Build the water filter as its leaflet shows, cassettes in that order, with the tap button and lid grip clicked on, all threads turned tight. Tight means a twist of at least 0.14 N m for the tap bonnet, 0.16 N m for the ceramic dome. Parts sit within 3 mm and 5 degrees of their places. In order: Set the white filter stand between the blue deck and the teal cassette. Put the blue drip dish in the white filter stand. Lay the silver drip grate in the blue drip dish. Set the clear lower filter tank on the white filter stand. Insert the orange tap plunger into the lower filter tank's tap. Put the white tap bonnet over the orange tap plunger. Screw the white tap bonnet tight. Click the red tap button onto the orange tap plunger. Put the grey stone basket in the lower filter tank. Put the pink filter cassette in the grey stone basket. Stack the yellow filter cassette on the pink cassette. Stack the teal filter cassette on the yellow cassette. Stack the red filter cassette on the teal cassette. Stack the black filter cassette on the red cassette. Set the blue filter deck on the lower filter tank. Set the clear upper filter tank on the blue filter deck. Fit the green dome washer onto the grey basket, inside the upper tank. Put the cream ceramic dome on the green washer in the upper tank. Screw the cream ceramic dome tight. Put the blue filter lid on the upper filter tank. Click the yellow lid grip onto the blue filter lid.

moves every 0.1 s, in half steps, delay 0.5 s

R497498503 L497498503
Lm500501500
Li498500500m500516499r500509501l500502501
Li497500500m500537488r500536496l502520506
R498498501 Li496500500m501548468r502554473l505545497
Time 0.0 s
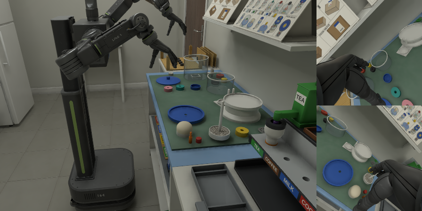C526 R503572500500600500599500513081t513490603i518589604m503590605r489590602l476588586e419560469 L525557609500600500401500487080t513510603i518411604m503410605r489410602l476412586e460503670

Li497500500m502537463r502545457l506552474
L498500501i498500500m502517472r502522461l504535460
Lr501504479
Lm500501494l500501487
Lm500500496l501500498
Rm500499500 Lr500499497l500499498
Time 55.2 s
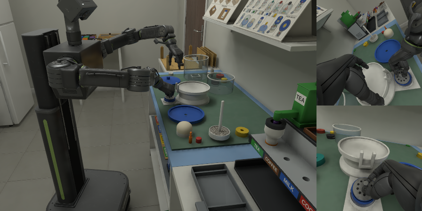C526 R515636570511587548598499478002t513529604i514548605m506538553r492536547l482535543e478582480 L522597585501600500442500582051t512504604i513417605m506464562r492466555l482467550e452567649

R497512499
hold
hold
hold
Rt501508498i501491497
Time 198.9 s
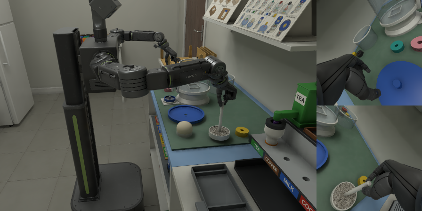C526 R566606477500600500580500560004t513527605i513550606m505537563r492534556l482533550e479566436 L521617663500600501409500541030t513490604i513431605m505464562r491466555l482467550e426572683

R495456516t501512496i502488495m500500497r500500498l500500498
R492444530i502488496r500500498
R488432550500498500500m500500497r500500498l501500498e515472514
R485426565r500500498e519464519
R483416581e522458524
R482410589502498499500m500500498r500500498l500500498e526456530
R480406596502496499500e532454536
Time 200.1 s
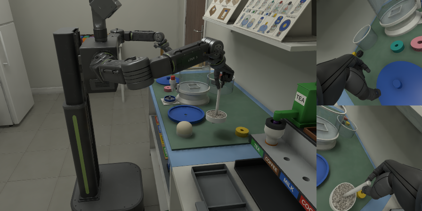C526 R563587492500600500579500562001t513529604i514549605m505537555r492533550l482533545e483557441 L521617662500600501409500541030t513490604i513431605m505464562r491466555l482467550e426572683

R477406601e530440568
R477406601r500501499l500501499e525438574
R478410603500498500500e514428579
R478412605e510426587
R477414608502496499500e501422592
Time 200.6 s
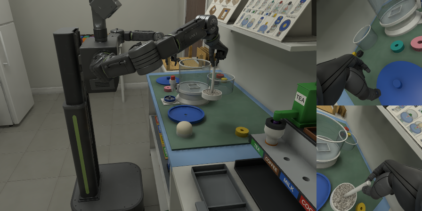C526 R560569512500600500577500563002t513529604i514549605m505538553r492534548l482534544e490546450 L521617663500600501409500541030t513490604i513431605m505464562r491466555l482467550e426572683

R476416610e501430596
R476422612e501438602
R476430617e494442609
R475444621500498500500e495452613
R474462623e497464610
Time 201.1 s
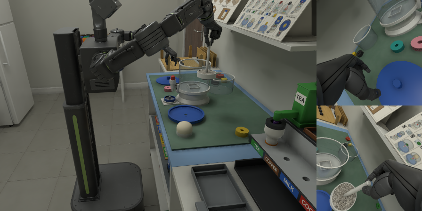C526 R557552532499600499576501565002t513529604i514549605m505538553r492535547l482535543e493532466 L521617663500600501409500541030t513490604i513431605m505464562r491466555l482467550e426572683

R474498617499496498500e503482591
R476540606e509498568
R482580583502496499500
R486606563
R490620541t502512497r499501500
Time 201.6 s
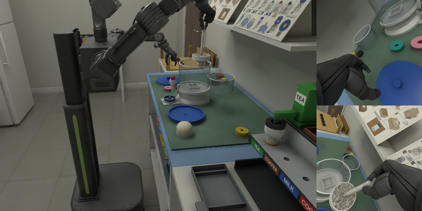C526 R553538556499600500575501566002t513529604i514549605m505538553r492535547l482535543e493521487 L521617663500600501409500541030t513490604i513431605m505464562r491466555l482467550e426572683

R492626528502498499500
R492624515
R493614511502496499500
R493600504e520524496
R496584501
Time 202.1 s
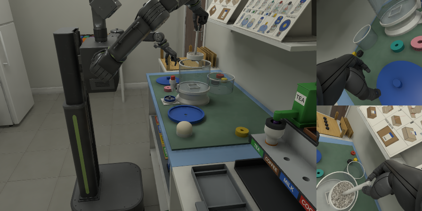C526 R550549575500600500574501567002t513529604i514549605m505538553r492535547l482535543e496523495 L521617663500600501409500541030t513490604i513431605m505464562r491466555l482467550e426572683

R496566499500498500500
R497548499
R497530497
hold
hold
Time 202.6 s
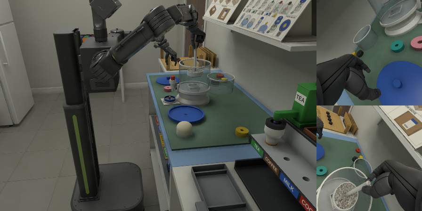C526 R549573578500600500573500569002t513529605i514549605m505538553r491536547l482535543e500528493 L521617663500600501409500541030t513490604i513431605m505464562r491466555l482467550e426572683

hold
hold
hold
hold
hold
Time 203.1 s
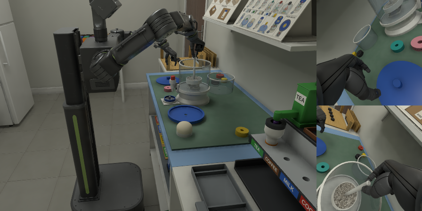C526 R549581578500600500572500569002t513529605i514549605m505538553r491536547l482535543e502530493 L521617663500600501409500541030t513490604i513431605m505464562r491466555l482467550e426572683

R497496497
hold
hold
R499498496
R499502496
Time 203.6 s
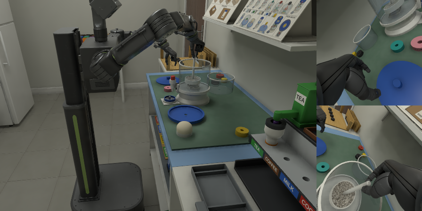C526 R549581578500600500572500569002t513529605i514549605m505538553r491536547l482535543e502530493 L521617663500600501409500541030t513490604i513431605m505464562r491466555l482467550e426572683

R499506496500498500500
R499508498500496500500
R499510498
R499510498
R499510498
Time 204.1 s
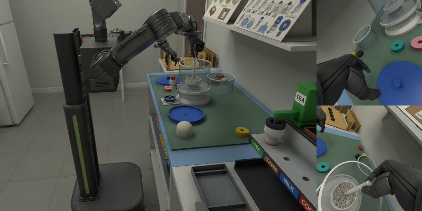C526 R549581578500600500572500569002t513529605i514549605m505538553r491536547l482535543e502530493 L521617663500600501409500541030t513490604i513431605m505464562r491466555l482467550e426572683

R497510497
R497510497
R497510497
R499508498
hold
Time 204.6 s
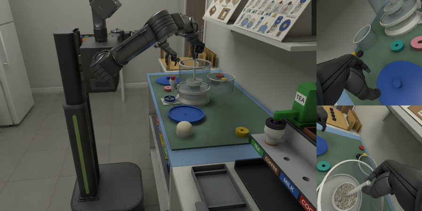C526 R549583578500600500571500570002t513529605i514549605m505538553r491536547l482535543e502531493 L521617663500600501409500541030t513490604i513431605m505464562r491466555l482467550e426572683

hold
R497498497
hold
hold
Rt501506498i500494498
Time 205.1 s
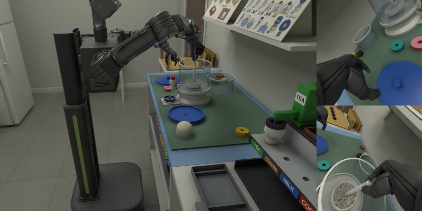C526 R549586578500600500571500570002t513529605i514549605m505538553r491536547l482535543e503532493 L521617663500600501409500541030t513490604i513431605m505464562r491466555l482467550e426572683

Rt500501500i500499500
Rt500499500i500501500
Rt500498500i500502500
Rt500498500i500502500
Rt500497500i500502500
Rt500494500i500506500m500499503r500500501l500499502
Rt500495500r500498505l501498503
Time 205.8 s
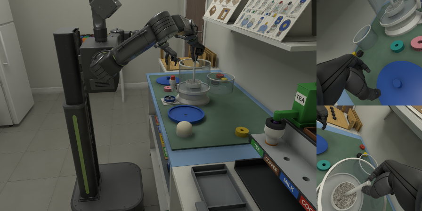C526 R549586578500600500571500570003t513528605i513550606m505538553r491536547l482535543e503532493 L521617663500600501409500541030t513490604i513431605m505464562r491466555l482467550e426572683

Ri499503500m500499506r500499504l501498504
Rm500499506l500499502
Rm500500505r500500502l500500501
Rm500500504l500500501 Lt499502501i501497501m500500504
Rm500500502r500500502 Lt499508501i503490501m500497519
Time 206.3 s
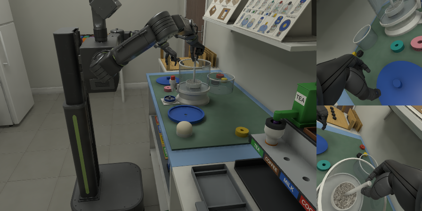C526 R549586578500600500571500570010t513524605i513555606m505537554r491536548l482535544e503532493 L521617663500600501409500541030t513490604i513431605m505464562r491466555l482467550e426572683

Rm500500501l500500501 Lt500515500i505484500m499479536
Rr500500502l500500501 Lt500517498i505484498m500458537
Rl500500501 Lt500513498i505489498m499450525
Rl501500501 Lm502467508
Rr500500501l501500501 Lm501482501
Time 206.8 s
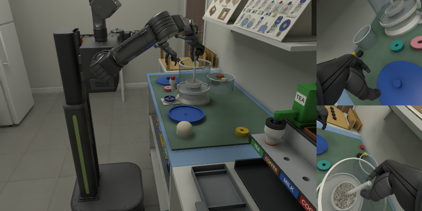C526 R549586578500600500571500570013t513522605i513557606m506536562r491534552l482533547e503532493 L521617663500600501409500541032t513491605i513429606m505464564r491466555l482467550e426572683

Rl501500501
Rr500499501l500500501
R497494499l500500501 L498500492t500493501i500503501m500504500
R497476499 L497506476497500503500t500492501i500505501
R498458492e491488497 L494516454494500506500i500505501
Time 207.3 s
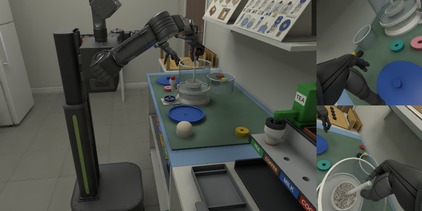C526 R549586578500600500571500570013t513522605i513557606m506536562r491534554l482533549e503532493 L521617663500600501409500541080t512510603i520412605m505415605r491466555l482467550e426572683

R498452467502498499500e488488474 L490526428489500512500t500497500i500503500m500504500
R497456438502496499500e485492446 L487534405488500514500i500500499m500504500
R497468404500492500500e484504415 L487540385484500515500i500498498
R498480379500490500500e480516395 L485546371483500518500i500497498e549490497
R498492365500488500500e476526384 L485550364479500519500i500496498e558496492
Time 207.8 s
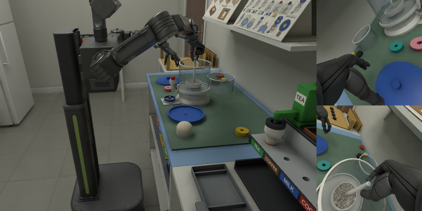C526 R549583578500600500571500570013t513522605i513557606m506536562r491533556l482533550e502531493 L520618660499600499409499541074t512503604i520418606m505415605r491466555l482467550e427572683

R498496360500488500500e470534384 L483550365479500521500t500499500i501495498e567500492
R498498360500488500500 L484546375481500519500t500494501i500495499m500503500e568498489
R498498358498490501500 L484542390482500516500t500500501i501494498m500501500e569496485
R497498356498490501500 L488534407485500513500t500501500i500498499
R498498358498490501500 L490526428488500510500i500500499
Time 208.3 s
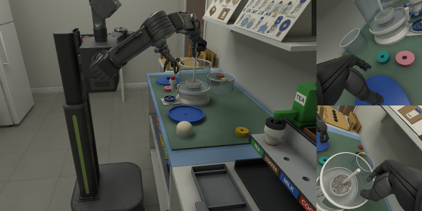C526 R549577561500600501568499574013t513522605i513557606m506536562r491533556l482533550e498532476 L518626639488599489409493541069t512502604i519421607m505419605r491466555l482467550e434570682

R498498360500488500500 L492516454i500499499
R498500365498488501500
R497500375498490501500e456542438 Li501496498
R495498390498492501500 Lt500496501i500494499m500501500
R497498411498494501500 Lt501488501i500497500m500505500r500500499l501500499
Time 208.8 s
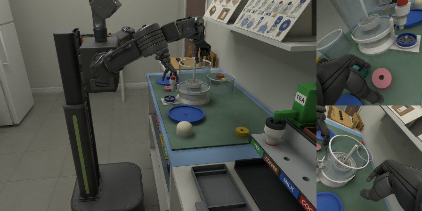C526 R549577534501600501562499578013t513522605i513557606m506536562r491533556l482533550e490540455 L515634617477595479410487542068t512501605i519420607m505420605r491466555l482467550e446569680

R498498432501494502500 Lt501481500i500503500m500509499r500500498l501500498
R499498456 L500498500t501481499i500507501m500509499
Lt499510499i500500499m501495500r500500501l500500501
Li501495498
Li501493497
